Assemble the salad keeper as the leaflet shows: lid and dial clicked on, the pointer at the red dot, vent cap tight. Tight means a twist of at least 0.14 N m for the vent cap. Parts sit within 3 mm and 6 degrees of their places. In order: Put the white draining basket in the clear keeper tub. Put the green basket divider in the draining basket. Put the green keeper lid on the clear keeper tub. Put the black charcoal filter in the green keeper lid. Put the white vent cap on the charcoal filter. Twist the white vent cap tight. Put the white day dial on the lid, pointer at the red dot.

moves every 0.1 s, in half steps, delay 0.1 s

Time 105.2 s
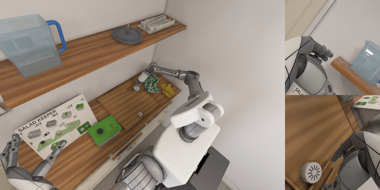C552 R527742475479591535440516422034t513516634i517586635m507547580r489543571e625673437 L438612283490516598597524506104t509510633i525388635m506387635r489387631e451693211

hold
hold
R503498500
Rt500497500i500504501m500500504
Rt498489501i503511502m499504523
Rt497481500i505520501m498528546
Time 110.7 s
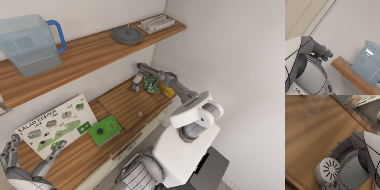C552 R523763477500600500442500418049t513518634i525583635m506583635r489546560e585683436 L437613283490515598597524506104t509510633i525388635m506387635r489387631e451693211

R495436484500492500500t502530493
R487428467499484502500t502530493
R476430446499478502500t502530493
R465434427498474499500t502530493
R459444415498472499500t502530493
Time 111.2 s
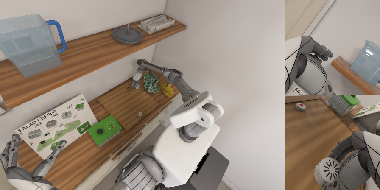C552 R520748470500600501451500413049t513518634i525583635m507583635r489546560e593676439 L438612283490515598597524506104t509510633i525388635m506387635r489387631e451693211

R457454409497472500500t502530493e485486503
R455462404497472500500t502530493
R454466403497472500500t502530493
R454470403497474500500t502530493
R454474403499474502500t502530493
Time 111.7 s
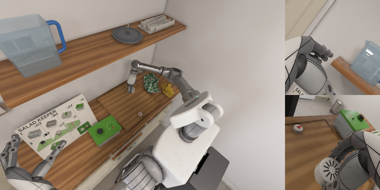C552 R509737449500600500472501404049t513518634i525583635m507583635r489546560e590673440 L437613283490515598597524506104t509510633i525388635m506387635r489387631e451693211

R454480403500474500500t502530493
R452482402498474499500t502530493e437500487
R452482402497474500500t502530493e434498484
R454484403499474502500t502530493e433502481
R455488402499476502500t502530493e430506476
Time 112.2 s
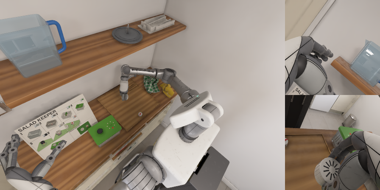C552 R494730420500600500499500400049t513518634i525583635m507583635r489546560e576674437 L437613283490515598597524506104t509510633i525388635m506387635r489387631e451693211

R453488400499476502500t502530493
R455492402500474500500t502530493
R455492402500474500500t502530493
R454494403497476500500t502530493
R455494402499474502500t502530493
